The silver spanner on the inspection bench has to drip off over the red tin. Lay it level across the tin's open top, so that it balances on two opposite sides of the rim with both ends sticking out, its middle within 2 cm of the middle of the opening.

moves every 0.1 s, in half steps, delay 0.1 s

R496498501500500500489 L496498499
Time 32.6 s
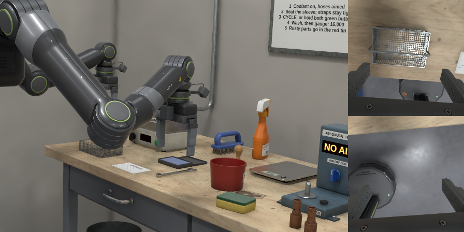C509 R504586624500600500564500423110e466558568 L440586783500600500564500423110e382556745

R498502513503500495500
R497508532509500489477
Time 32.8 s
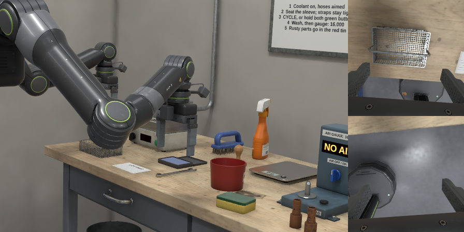C509 R505586625501600501564500423110e465559569 L440586783500600500564500423110e382556745

R495514554513502486500
R496518570511502486477
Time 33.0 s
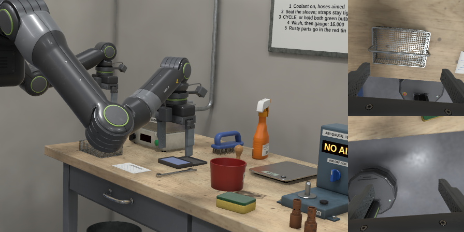C509 R504588631506600506564500423086e463563572 L440586783500600500564500423110e382556745

R495522583509500487500
R495526591507500490489
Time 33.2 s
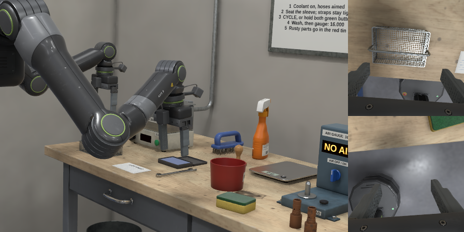C509 R504591640511599509564500423076e460570582 L440586783500600500564500423110e382556745

R493528596506500492500
R493526596506500492488
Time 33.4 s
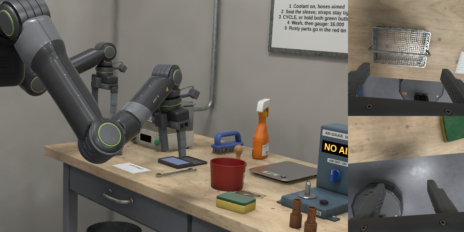C509 R504594651514598511564500423065e456575594 L440586783500600500564500423110e382556745

R492526594
R490528595503500495489
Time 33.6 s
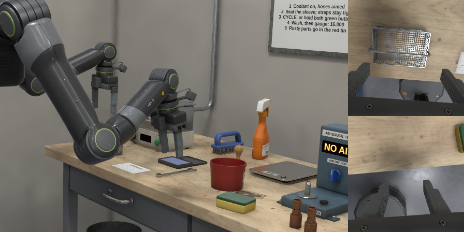C509 R503597658515598513564500423052e454577599 L440586783500600500564500423110e382556745

R490528595503500495500
R492528594503500497500
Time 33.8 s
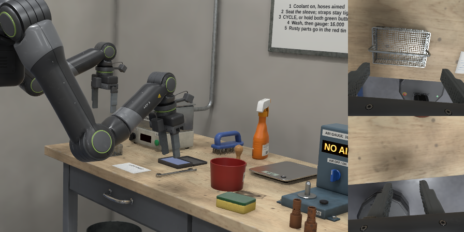C509 R502601672517598514564500423041e448580616 L440586783500600500564500423110e382556745

R492528594
R492528594501500498500
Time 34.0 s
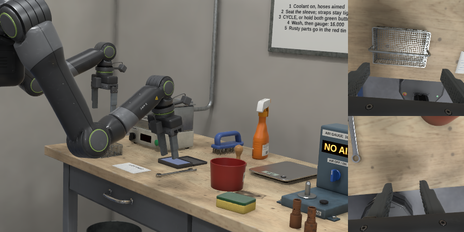C509 R501604682517598514564500423041e445579625 L440586783500600500564500423110e382556745

R492528592
R493528590
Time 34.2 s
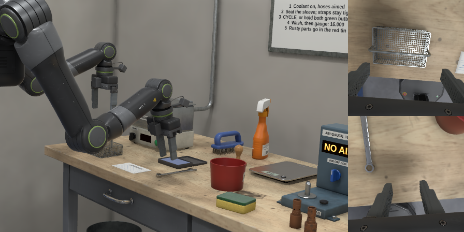C509 R501608693518597514564500423041e443577634 L440586783500600500564500423110e382556745

R493526583
R494522571
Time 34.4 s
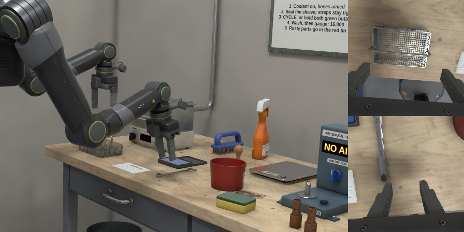C509 R500611702518597514564499423041e442574641 L440586783500600500564500423110e382556745

R494516556
R496512543
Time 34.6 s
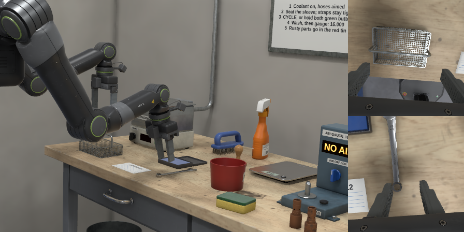C509 R499613709518597514564499423041e443572646 L440586783500600500564500423110e382556745

R497508526
R498502509
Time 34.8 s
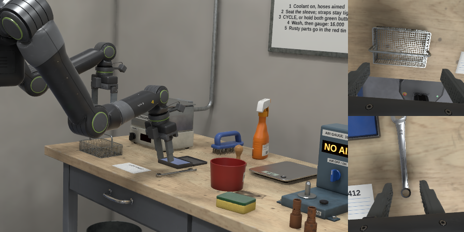C509 R499614713518597514564499423041e443570648 L440586783500600500564500423110e382556745

R499498498502500499500
hold
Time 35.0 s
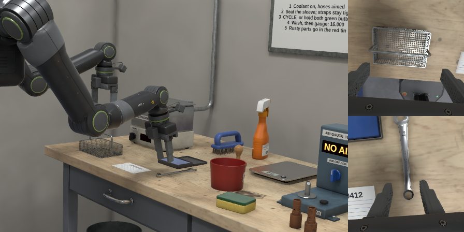C509 R499614713518597515564500423041e443570648 L440586783500600500564500423110e382556745

hold
hold
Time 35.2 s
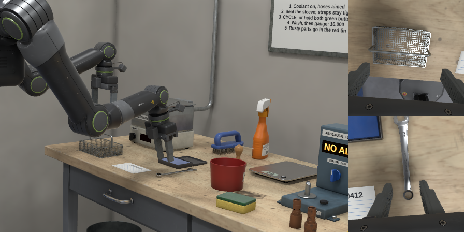C509 R499614713518597515564500423041e443570648 L440586783500600500564500423110e382556745

hold
R498498494
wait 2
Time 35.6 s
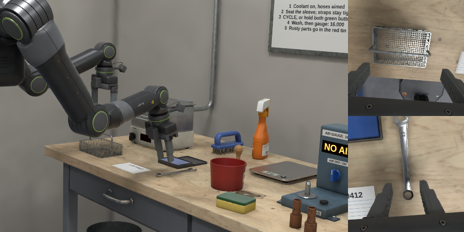C509 R499614713518597515564500423041e443571648 L440586783500600500564500423110e382556745

R500500500500500500496
R509510508499500502500
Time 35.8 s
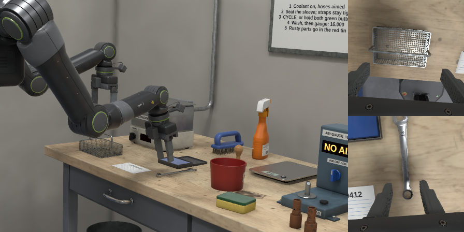C509 R499614713518597515564500423041e443571648 L440586783500600500564500423110e382556745

R519520515495500506500
R527528519492500509500
